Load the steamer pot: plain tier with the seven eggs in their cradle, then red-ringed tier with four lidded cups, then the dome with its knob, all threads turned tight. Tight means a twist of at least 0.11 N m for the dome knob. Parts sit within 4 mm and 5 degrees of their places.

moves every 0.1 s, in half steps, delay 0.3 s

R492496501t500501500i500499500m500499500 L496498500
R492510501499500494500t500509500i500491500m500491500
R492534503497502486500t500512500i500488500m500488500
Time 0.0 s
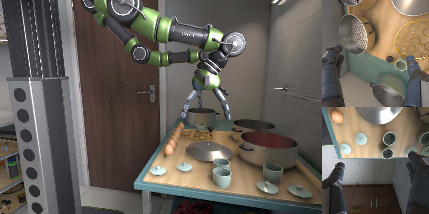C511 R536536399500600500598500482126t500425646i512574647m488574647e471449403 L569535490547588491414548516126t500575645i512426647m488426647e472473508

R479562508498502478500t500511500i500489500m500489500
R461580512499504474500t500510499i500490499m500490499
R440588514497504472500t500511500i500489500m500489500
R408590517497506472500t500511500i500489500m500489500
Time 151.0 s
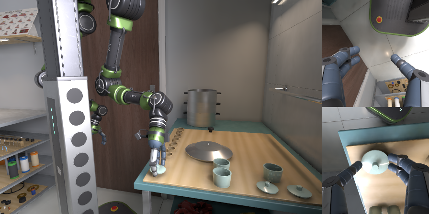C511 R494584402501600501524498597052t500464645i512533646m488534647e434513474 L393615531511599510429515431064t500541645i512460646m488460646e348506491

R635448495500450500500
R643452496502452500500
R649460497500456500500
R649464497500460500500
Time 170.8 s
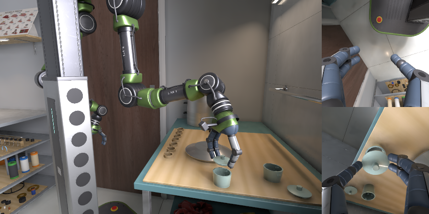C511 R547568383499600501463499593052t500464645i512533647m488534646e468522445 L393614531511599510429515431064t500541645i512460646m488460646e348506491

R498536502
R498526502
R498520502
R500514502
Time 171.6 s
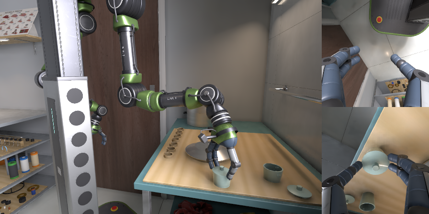C511 R546577383499600501463498593052t500464645i512533647m488534646e468522446 L393615531511599510429515431064t500541645i512460646m488460646e348506491

Rt500505500i500496500m500496500
Rt500502500i500499500m500499500
Rt500499500i500501500m500501500
Rt500498500i500502500m500502500
R500502500t500496500i500503500m500503500
R500514500498500500500i500504500m500504500
R500524500i500504500m500503500
R500522500498500498500
R500512500498500498500
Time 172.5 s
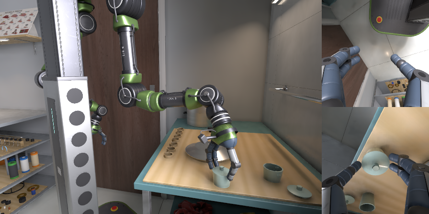C511 R546578383499600501463498593058t500461645i512536647m488537647e468522446 L393615531511599510429515431064t500541645i512460646m488460646e348506491

hold
hold
hold
Rt500505500i500495500m500495500
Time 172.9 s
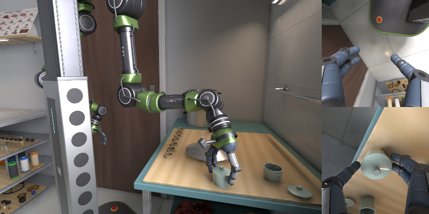C511 R547581383500600500463500593062t500460645i512539647m488539647e467522446 L393615531511599510429515431064t500541645i512460646m488460646e348506491

hold
Rt500505500i500495500m500495500
Rt500505500i500495500m500495500
Rt500505500i500495500m500495500
Rt500501500i500495500m500500499
Rt500503499i500498499m500497499
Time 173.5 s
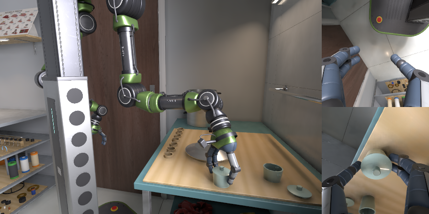C511 R547581383500600500463500593053t500465645i512534647m488535647e467522446 L393615531511599510429515431064t500541645i512460646m488460646e348506491

Rt500508498i500494499m500493499
Rt500514497i500491498m500490499
Ri500490498m500490498
R499484504t500513497i500489498m500489498
R500460510500498500500
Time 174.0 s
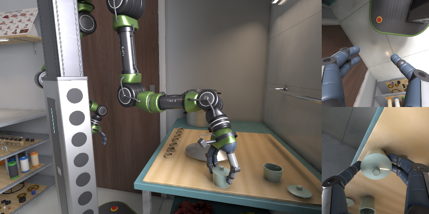C511 R547581383500600500463500593049t500466645i512532647m488534646e467522446 L393615531511599510429515431064t500541645i512460646m488460646e348506491

R506434534500490500500
R511412565500480500500
R518404598500470500500
R522404621500464500500
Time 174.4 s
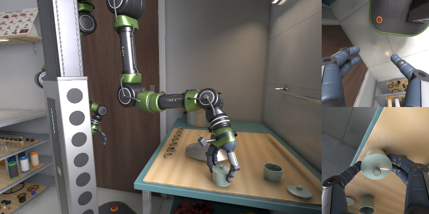C511 R547579384500600500463500593048t500467645i512532647m488533646e467522446 L393615531511599510429515431064t500541645i512460646m488460646e348506491

R525410638500458500500
R528416645502452500500
R529422649502450500500
R529428651502448500500
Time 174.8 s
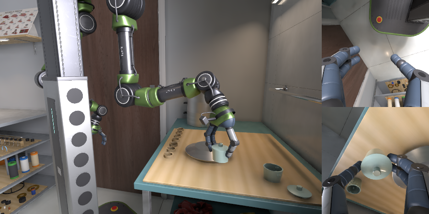C511 R550562400501600499447501585048t500467645i512532647m488533646e462522449 L393615531511599510429515431064t500541645i512460646m488460646e348506491

R528430655502448500500
R528434655502446500500
R530436657502446500500
R530438657502446500500
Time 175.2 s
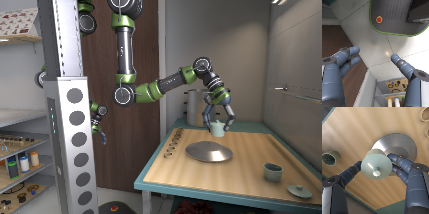C511 R554550422501600499428501569048t500467645i512532647m488533646e461522448 L393615531511599510429515431064t500541645i512460646m488460646e348506491

R532440660502448500500
R530442659502450500500
R530444659502452502500
R531446662502454500500
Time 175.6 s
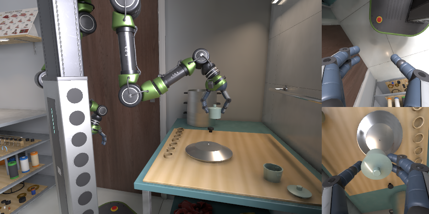C511 R559539449501600499410501543048t500467645i512532647m488533646e467522448 L393615531511599510429515431064t500541645i512460646m488460646e348506491

R531448662502456500500
R531450662502458500500
R531452662502460500500
R531454664502462500500
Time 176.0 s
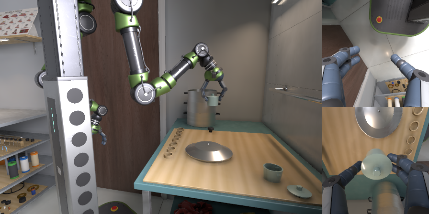C511 R565530475500600499401500516048t500467645i512532647m488533646e480521453 L393615531511599510429515431064t500541645i512460646m488460646e348506491

R529458663502464500500
R529460663502468500500
R529464663502470500500
R531470665502472498500
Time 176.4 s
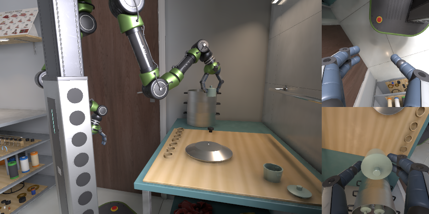C511 R570522503500600499400500492048t500467645i512532647m488533646e493516465 L393615531511599510429515431064t500541645i512460646m488460646e348506491

R531478664502472498500
R529488661502474498500
R526506642502478500500
R521526615502484498500
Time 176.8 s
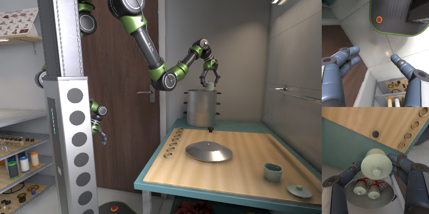C511 R575516531499600499404499474048t500467645i512532647m488533646e504508480 L393615531511599510429515431064t500541645i512460646m488460646e348506491

R514552575502490498500
R505576539
R502588513
R500582500
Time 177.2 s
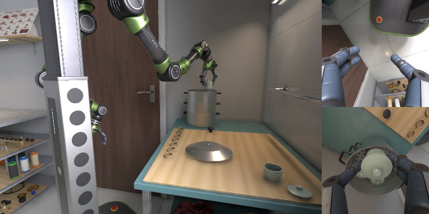C511 R581518558499600499408499460048t500467645i512532647m488533646e510496495 L393615531511599510429515431064t500541645i512460646m488460646e348506490

R501560496
R500532498
R498512498
hold
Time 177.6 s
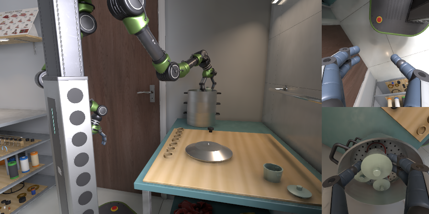C511 R581530562500600499409499459048t500467645i512532647m488533646e508498494 L393615531511599510429515431064t500541645i512460646m488460646e348506490

hold
hold
hold
hold
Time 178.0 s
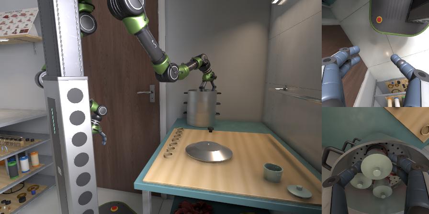C511 R581535562500600500409500459048t500467645i512532647m488533646e507499493 L393615531511599510429515431064t500541645i512460646m488460646e348506490

R499496496
hold
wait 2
R498500498502498502500
R499504496
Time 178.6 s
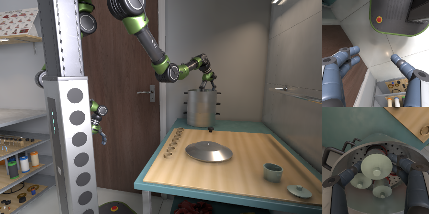C511 R581534561500600500409500459048t500467645i512532647m488533646e507499493 L393615531511599510429515431064t500541645i512460646m488460646e348506490

R499506496502500502500
R499508496502500502500
R498512498
R498520498
R496524497
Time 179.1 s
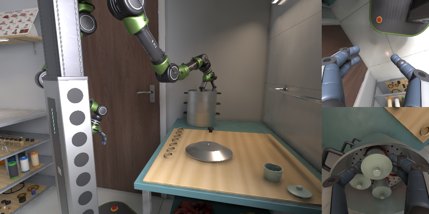C511 R581536561499600501409499458048t500467645i512532647m488533646e508499492 L393615531511599510429515431064t500541645i512460646m488460646e348506490

R498524498
R498516498
hold
hold
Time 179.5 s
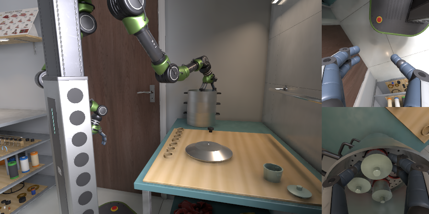C511 R581539561498600501409499458048t500467645i512532647m488533646e507500491 L393615531511599510429515431064t500541645i512460646m488460646e348506490

hold
Rt500506499i500494499m500494499
Rt500501500i500500501m500500501
Rt500499500i500502500m500502500
R498494500t500497500i500503500m500503500
R498472500t500496500i500504500m500504500
R498444498502502498500t500495500i500505500m500504500
R502414488513508494500
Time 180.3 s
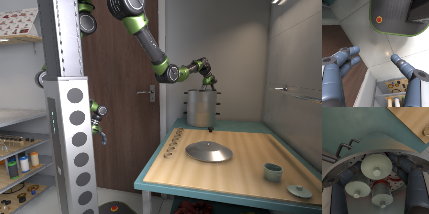C511 R581541561498600501409499458050t500466645i512533647m488535647e507500491 L393615531511599510429515431064t500541645i512460646m488460646e348506490

R506402475528518491500m500501500
R514410454544532491500
R521430437553546497500
R527454423558554506500t500499501
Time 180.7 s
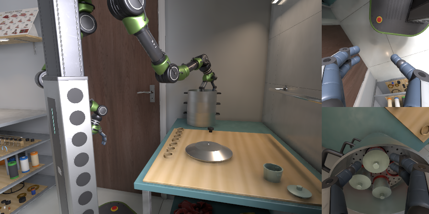C511 R581531560500600505408502460060t500461645i512538647m488539647e507501490 L393615531511599510429515431064t500541645i512460646m488460646e348506490

R530470418557558512500
R531482416556560516500
R529488414556560518500
R527494411556560520500
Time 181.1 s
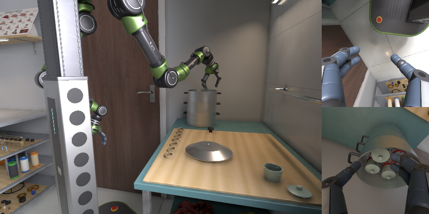C511 R585520552506595530402512484061t500460645i512539647m488539647e505506482 L393615531511599510429515431064t500541645i512460646m488460646e348506490

R525500411555560522500
R525504411555560524500
R523506411555560524500
R523508411555560524500
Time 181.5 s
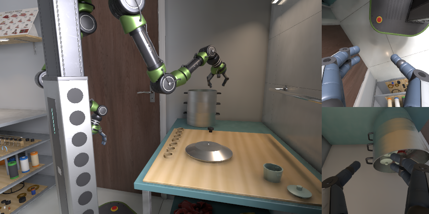C511 R591517536515579560403498526062t500460646i512539647m488539647e499514467 L393615531511599510429515431064t500541645i512460646m488460646e348506490

R521510410555560524500
R519512410555560524500
R517514410555560524500
R515516409555560524500
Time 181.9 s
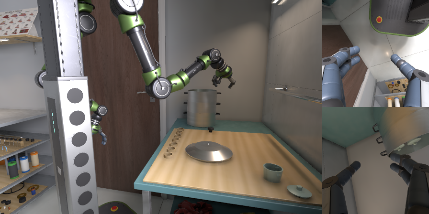C511 R595518523527562574417476551062t500460646i512539647m488539647e494517460 L393615531511599510429515431064t500541645i512460646m488460646e348506491

R515516409555560524500
R515518409555560524500
R515520409555560522500
R513520409555560522500
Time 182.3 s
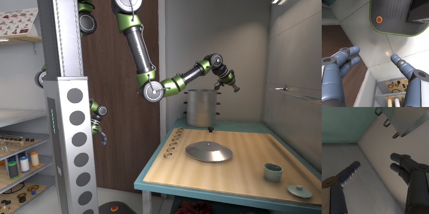C511 R599520506550540577447443563062t500460646i512539647m488539647e484520452 L393615531511599510429515431064t500541645i512460646m488460646e348506491

R511520411555560522500
R510522408555560522500
R510522408556562520500
R510524408556562520500
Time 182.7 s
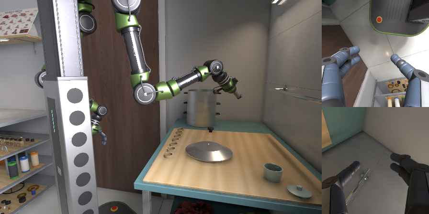C511 R602523492569525568474421555062t500460646i512539647m488539647e479521450 L393615531511599510429515431064t500541645i512460646m488460646e348506491

R509524410556562518500
R508524408556562518500
R506524408556562516500
R506526408556562516500
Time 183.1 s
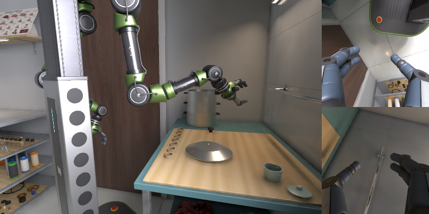C511 R605527476587516546501405530062t500460646i512539647m488539647e473522448 L393615531511599510429515431064t500541645i512460646m488460646e348506491

R504526407556562516500
R504526407555562513500
R504526407555562513500
R501528409555562511500
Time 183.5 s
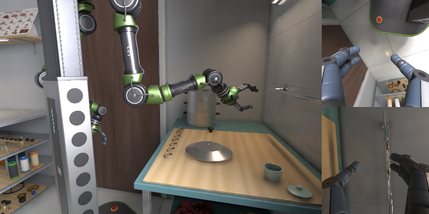C511 R607531459597514517516401494062t500460646i512539647m488539647e470522448 L393615531511599510429515431064t500541645i512460646m488460646e348506491

R501526413553560511500
R498518439537542508500
hold
R499502492506506501500
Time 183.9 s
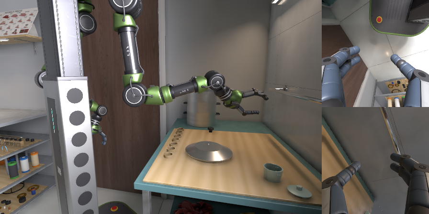C511 R607536443597522487514411456062t500460646i512539647m488539647e471522447 L393615531511599510429515431064t500541645i512460646m488460646e348506491

hold
hold
R499506471518522503500
R498516441537542506500
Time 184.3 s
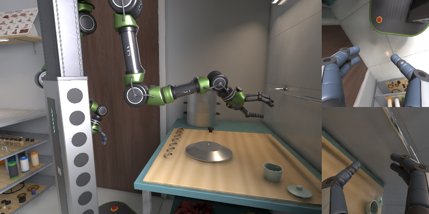C511 R607539435592529473508420440062t500460646i512539647m488539647e473522447 L393615531511599510429515431064t500541645i512460646m488460646e348506491

R498526415553558509500
R497530410555562509500
R497530410556562507500
R497530412556562507500
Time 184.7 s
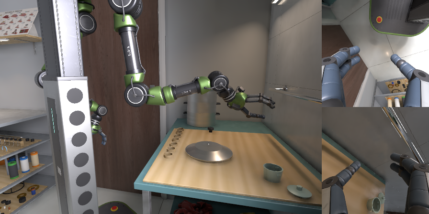C511 R607540431589533467502426433062t500460646i512539647m488539647e474522446 L393615531511599510429515431064t500541645i512460646m488460646e348506491

R495530412556564507500
R493530412558564508500
R493532412556564507500
R490534413556562507500
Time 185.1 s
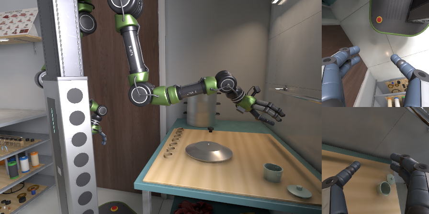C511 R607546415571551451477451416062t500460646i512539647m488539647e479521444 L393615531511599510429515431064t500541645i512460646m488460646e348506491

R490534415556562507500
R490534417556562507500
R488534417555564509500
R487536419557564512500
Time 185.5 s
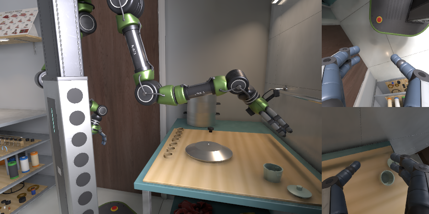C511 R605553397546573450443481420062t500460646i512539647m488539647e489519439 L393615531511599510429515431064t500541645i512460646m488460646e348506490

R487540419557562512500
R487542423557560514500
R488546429554558517500
R488546437549552521500
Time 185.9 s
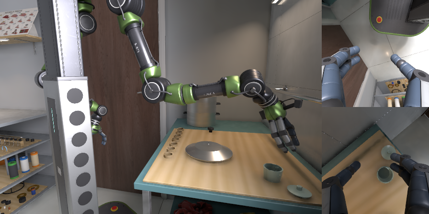C511 R603560383525590464417500444062t500460646i512539647m488539647e498515430 L393615531511599510429515431064t500541645i512460646m488460646e348506490

R490544452541540521500
R493536468529526519500
R494522485518514513500
hold
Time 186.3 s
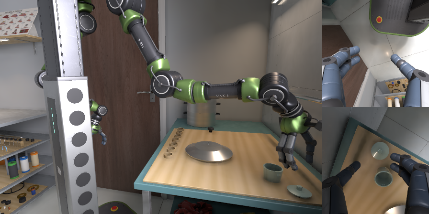C511 R601568373509599486404504472062t500460646i512539647m488539647e506509421 L393614531511599510429515431064t500541645i512460646m488460646e348506490

hold
hold
hold
hold
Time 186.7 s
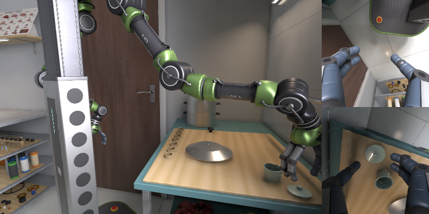C511 R600573369499600500401499484062t500460646i512539647m488539647e513502414 L393614531511599511429515431064t500541645i512460646m488460646e349506490

hold
R500498502
R499498504
hold
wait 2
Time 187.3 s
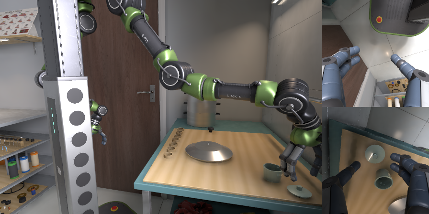C511 R600573369499600500401499484062t500460646i512539647m488539647e513502414 L393614531511599510429515431064t500541645i512460646m488460646e349506490

R498522502t500499500i500501500m500501500
R500544500
R500556500
R500552500
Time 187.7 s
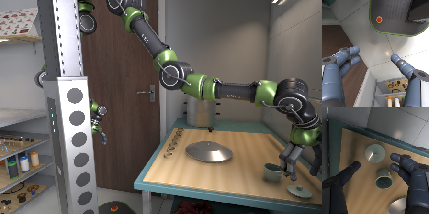C511 R600573369499600500401499484062t500460646i512539647m488539647e513502415 L393615531511599510429515431064t500541645i512460646m488460646e349506490

R498546502
R498540502
R498524502
hold
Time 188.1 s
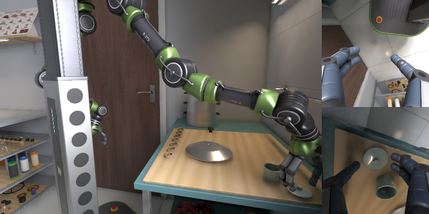C511 R600582369498600500401498484063t500459646i512539647m488539647e515500413 L393614531511599510429515431064t500541645i512460646m488460646e349506490

R498502502
hold
hold
Rt500504500i500496500m500496500
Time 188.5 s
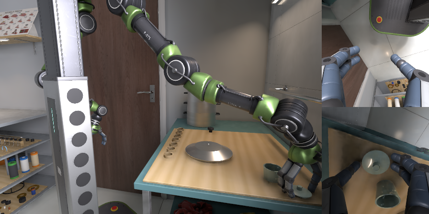C511 R600586369499600500401499484063t500459646i512539647m488539647e517498412 L393615531511599510429515431064t500541645i512460646m488460646e349506490

Rt500505500i500495500m500495500
hold
Rt500505500i500495500m500495500
Rt500505500i500495500m500495500
Rt500505500i500495500m500495500
